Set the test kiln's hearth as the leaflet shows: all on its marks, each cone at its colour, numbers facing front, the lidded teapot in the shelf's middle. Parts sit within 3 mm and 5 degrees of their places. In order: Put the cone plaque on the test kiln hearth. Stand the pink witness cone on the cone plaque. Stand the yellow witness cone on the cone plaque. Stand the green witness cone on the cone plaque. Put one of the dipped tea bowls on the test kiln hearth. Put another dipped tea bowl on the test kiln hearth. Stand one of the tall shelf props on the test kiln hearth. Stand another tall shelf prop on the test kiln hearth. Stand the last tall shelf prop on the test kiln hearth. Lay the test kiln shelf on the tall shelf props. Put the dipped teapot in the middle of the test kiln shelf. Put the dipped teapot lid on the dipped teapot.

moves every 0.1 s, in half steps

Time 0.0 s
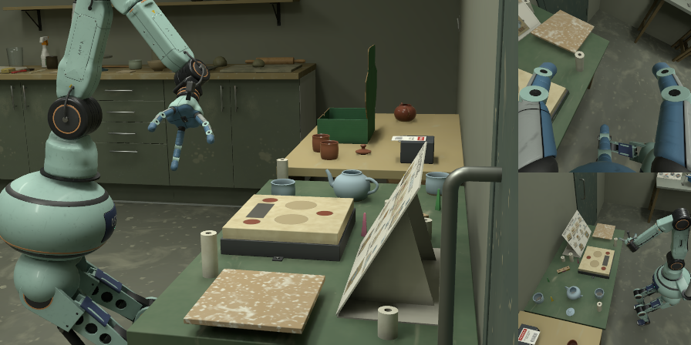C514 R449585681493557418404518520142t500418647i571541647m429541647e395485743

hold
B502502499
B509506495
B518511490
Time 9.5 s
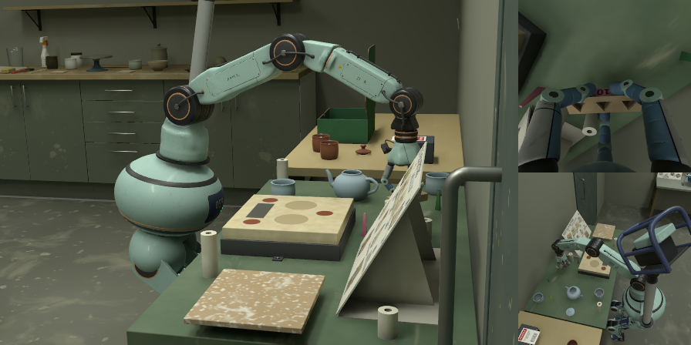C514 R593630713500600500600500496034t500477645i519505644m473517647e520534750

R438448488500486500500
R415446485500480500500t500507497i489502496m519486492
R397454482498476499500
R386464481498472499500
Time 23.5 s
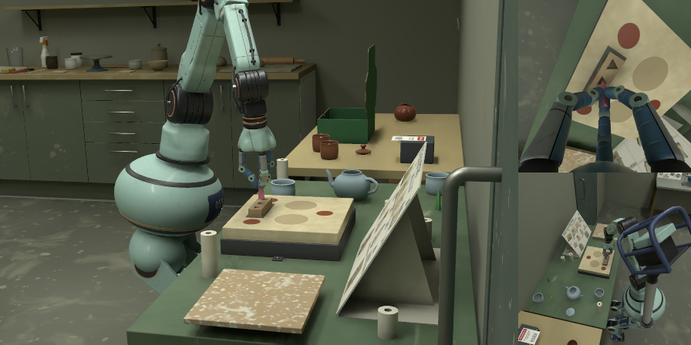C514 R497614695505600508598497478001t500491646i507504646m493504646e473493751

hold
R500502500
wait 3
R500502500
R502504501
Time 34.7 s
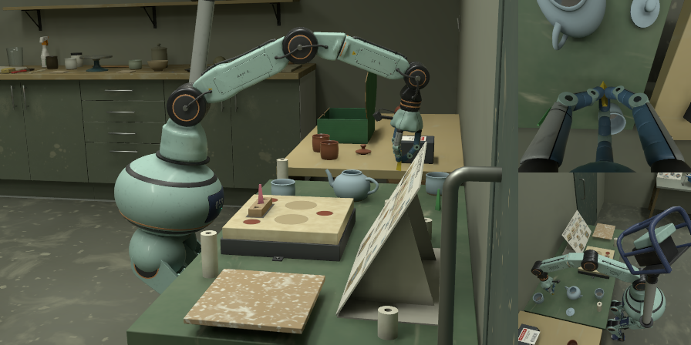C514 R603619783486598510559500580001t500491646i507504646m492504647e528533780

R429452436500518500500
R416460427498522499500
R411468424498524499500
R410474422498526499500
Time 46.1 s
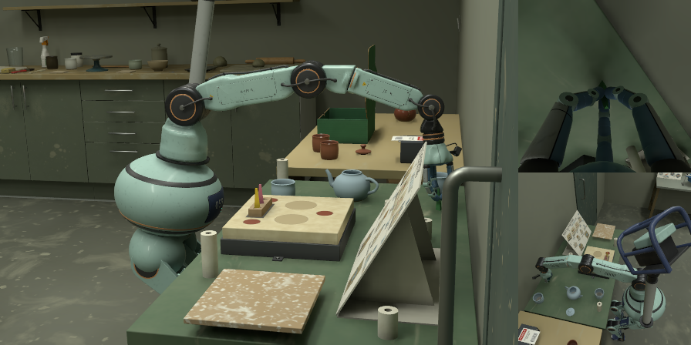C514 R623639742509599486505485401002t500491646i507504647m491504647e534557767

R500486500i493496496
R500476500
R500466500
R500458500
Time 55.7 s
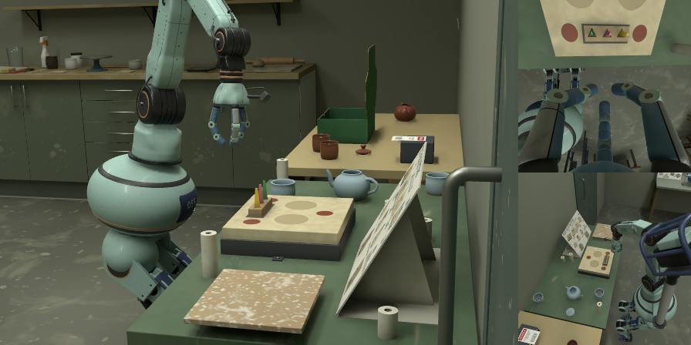C514 R479588705495599490432489428025t500480646i518510646m482510646e443484777

R530480516497496492500t500480500i517510500m483510500
R555476529498494487500t500470500i526515500m474515500
R577476538499490484500t500470500i527516500m472516500
R593484546503488481500t500480500m481511500
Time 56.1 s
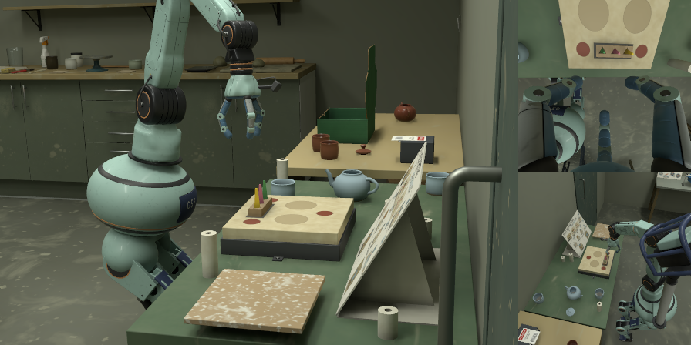C514 R491583711504599488434494425080t500451647i541524647m459523647e441483781

R603494549506490480500
R608502552510492480500
R609506555513494480500
R610510553515496481500
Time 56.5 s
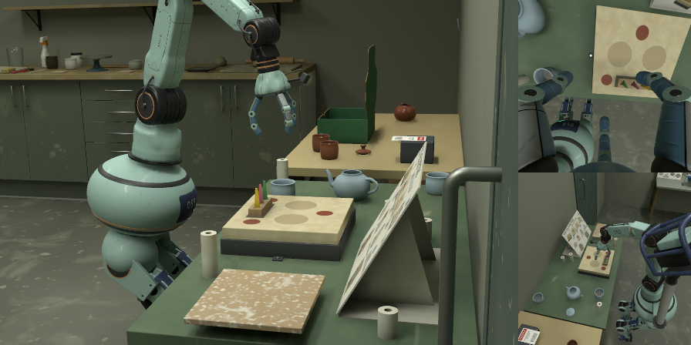C514 R514583723518598495439507421101t500441647i550529647m450529647e445484779

R608514552516500481500
R608516552517502480500
R607518554519502481500
R607520554520504483500
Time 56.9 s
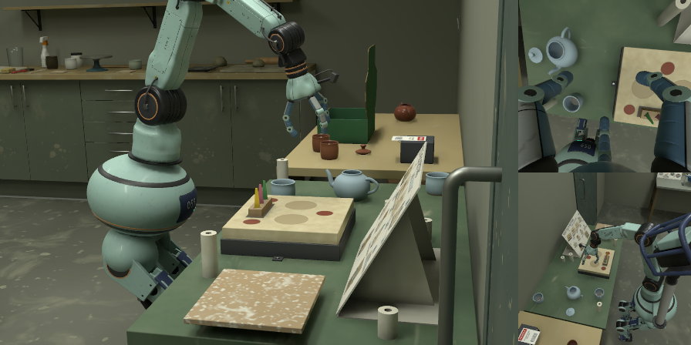C514 R538586735530595507441524423101t500441647i551529647m449529647e454488774

R608522552520506483500
R610524553522508484500
R610526553522510484500
R608530552521510486500
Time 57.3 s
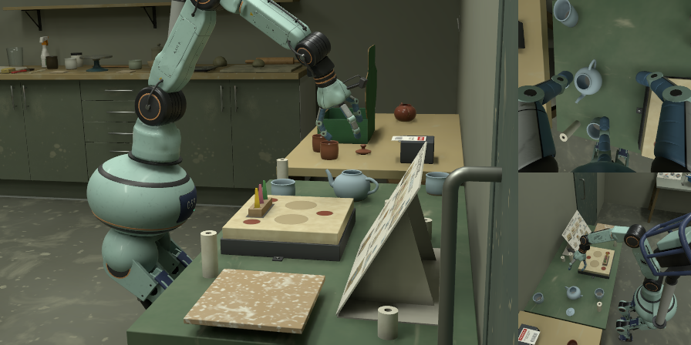C514 R562591748540590519440542432101t500441647i551529647m449529647e468495770

R605532550521510486500
R607534551521510486500
R608536552520510488500
R605540550520508488500
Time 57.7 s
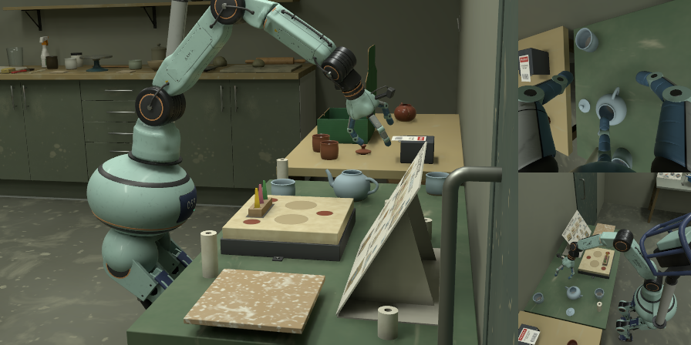C514 R586598759549583529439555443101t500441647i551529647m449529647e482505768

R604544552518508487500
R603548549517508489500
R599552549517508489500
R590558544514506489500
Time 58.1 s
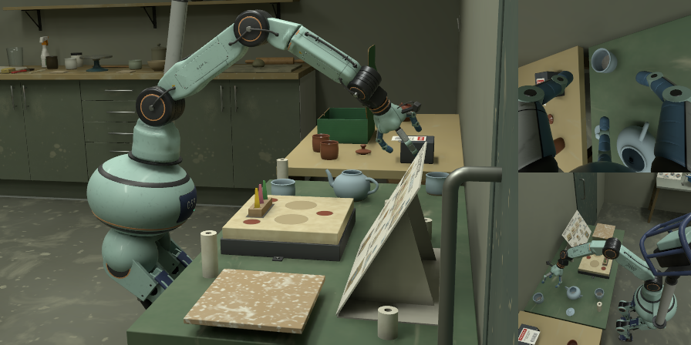C514 R605606770555576535440565453101t500441647i551529647m449529647e497522768

R577558538512506490500
R562554532509504491500
R544548523505504494500
R527536514505502496500
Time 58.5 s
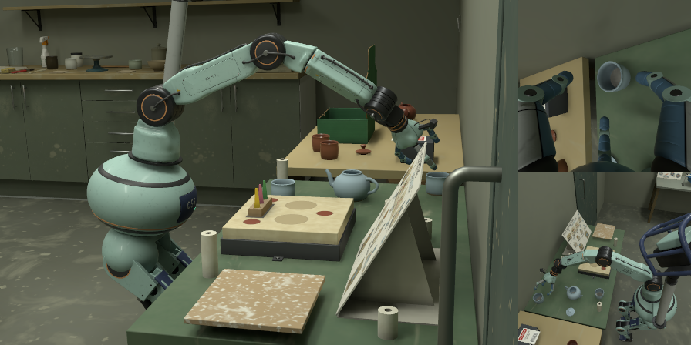C514 R621619779560570539442572461101t500441647i551529647m449529647e507537770

R514524507504502497500
hold
hold
R501500498
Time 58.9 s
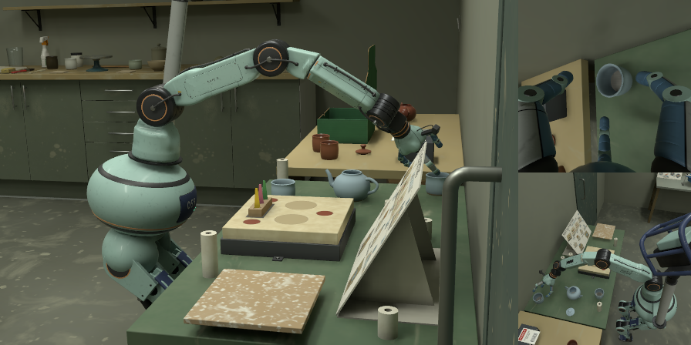C514 R623622780561568540443573463101t500441647i551529647m449529647e508541770

hold
R500502500
hold
R502500501t500503500i499499500m501500500
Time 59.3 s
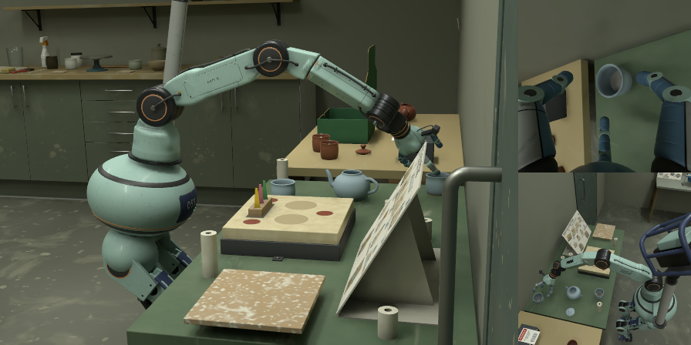C514 R623622780561568540443573463101t500441647i551529647m449529647e508541770

R507504504t500502500
R513512509m501499500
R522520514
R529524517
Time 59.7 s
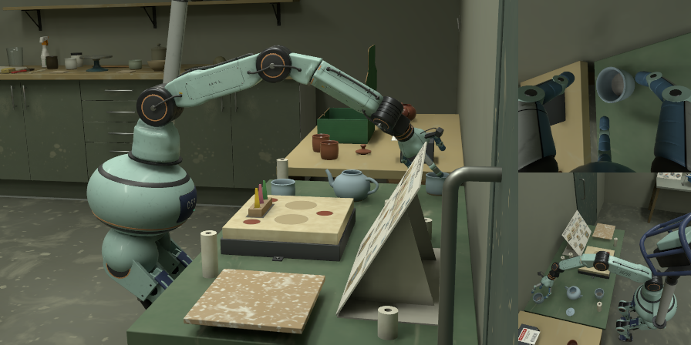C514 R627625782561568540443573463099t500443647i550529647m450529647e510545771

R530528520
R529528517
R526526516
R520522513
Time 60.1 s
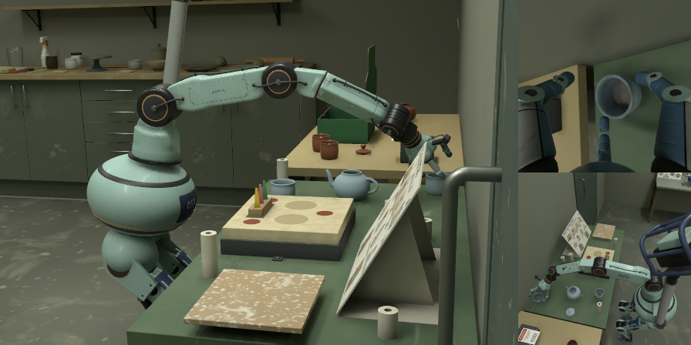C514 R633631786561569540443573462098t500443647i550529647m450528647e513557773

R515516510
R511512508
R509508505
R505506503
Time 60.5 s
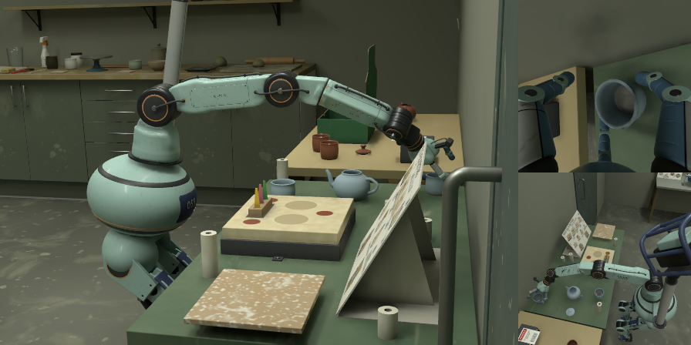C514 R635633788561568540443573463098t500443647i550529647m450528647e515563774

hold
R500502500
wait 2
Rt500511500i490494500m510495500
hold
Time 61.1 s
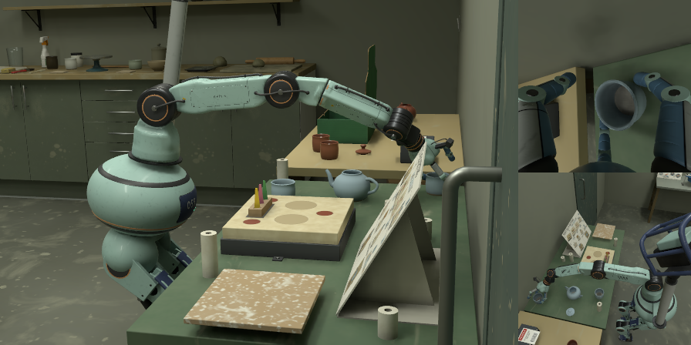C514 R635634788561568540443573463088t500449647i545526647m455526647e515564774

Ri490494500m510494500
Rt500509500i491495500m499500500
Rt500501500i497499500m503498500
Rt500503499i494497499m508496499
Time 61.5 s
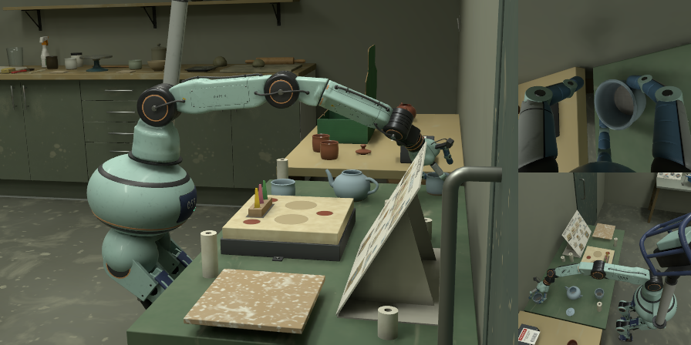C514 R635634788561568540443573463076t500457647i539522647m457524647e515564774

Rt500504499i490495498m513493498
hold
Rm511495498
hold
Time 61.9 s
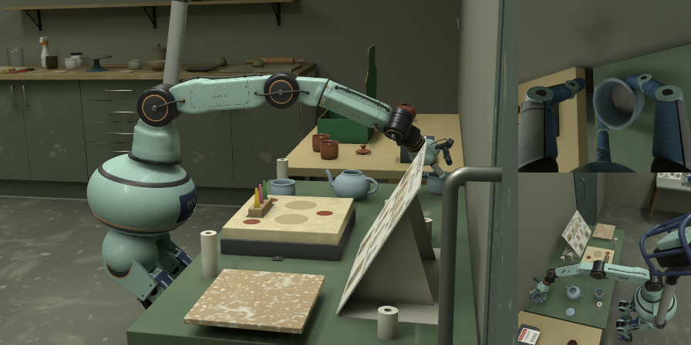C514 R635634788561568540443573463070t500461646i540520646m459520646e515564774

hold
hold
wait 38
R500496500
R500492500
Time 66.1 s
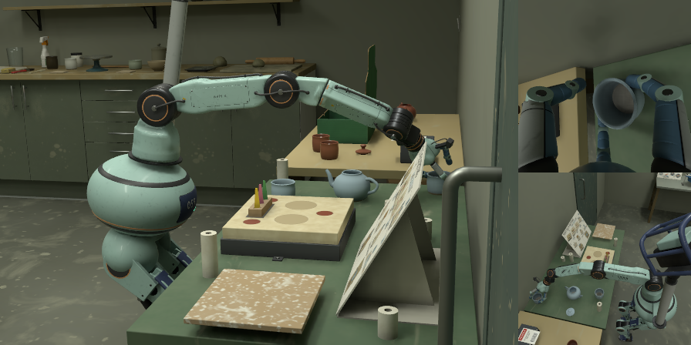C514 R635633788561568540443573463070t500461646i540520646m459520646e515564774

R500482500
R500470500
R500458500
R498452499
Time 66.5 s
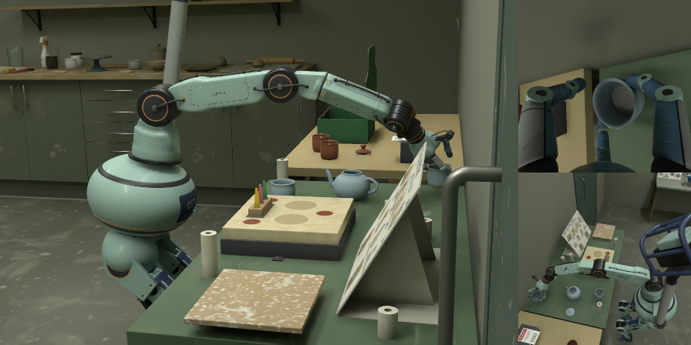C514 R636628788561568540443573463070t500461646i540520646m459520646e514560774

R498456499
R500466500
R500478500
hold
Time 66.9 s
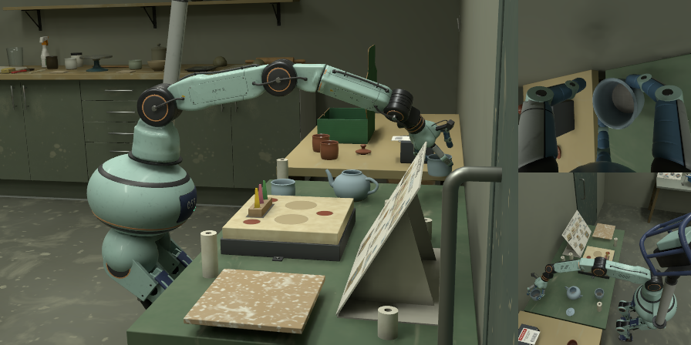C514 R635620788561568540443573463070t500461646i540520646m459520646e513555774

hold
hold
hold
hold
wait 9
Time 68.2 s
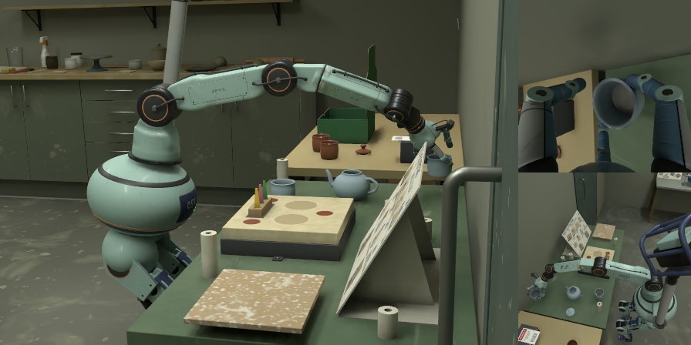C514 R635620788561568540443573463070t500461646i540520646m459520646e513555774

R491484491500502500500
R478470477500504500500
R459456458500508500500
R439454444500512500500
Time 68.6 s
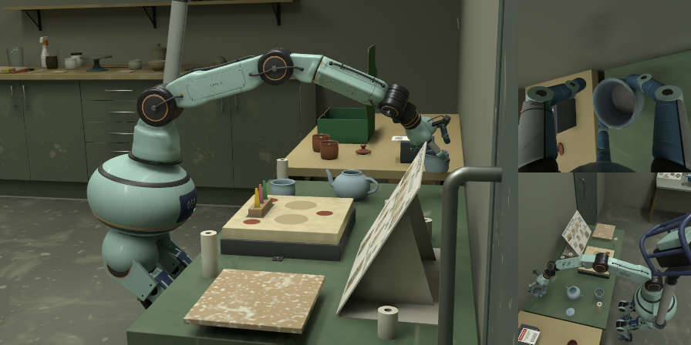C514 R632616784562568539442573464070t500461646i540520646m459520646e510544772

R422456428499514502500
R413466421499516502500
R410474417499520502500
R407478414498522504500
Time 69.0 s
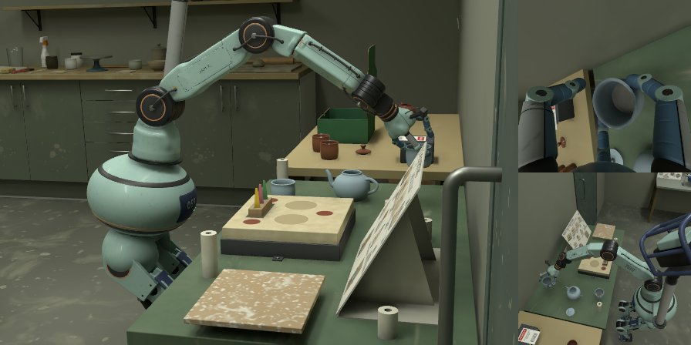C514 R613607765567568529438573473070t500461646i540520646m459520646e497522767

R407482414498522504500
R408486416498522504500
R407490414498524504500
R407492414499524502500
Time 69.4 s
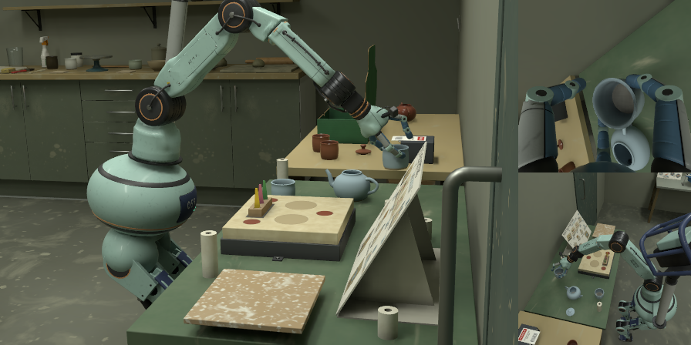C514 R593603746571569516433572483070t500461646i540520646m459520646e484508764

R407494414501526503500
R409496414500526504500
R407498414498526504500
R409500414498526504500
